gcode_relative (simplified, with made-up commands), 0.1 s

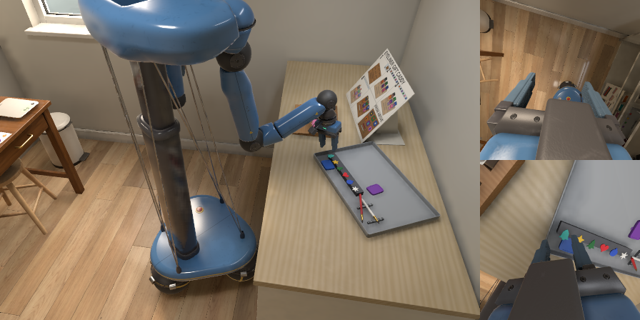R 425 -403 913, 13 -13 -98, 15 -98 15, 44. L 245 497 962, 14 25 -96, 70 -71 -8, 94. Base. Camera -569 -1019 1840, 48 57 -67, 76 -65 -1

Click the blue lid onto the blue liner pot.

T1 G91 G1 X-6.9 Y-5.3 Z-0.3 A1.3 B-0.6 C-6.5 S65.3
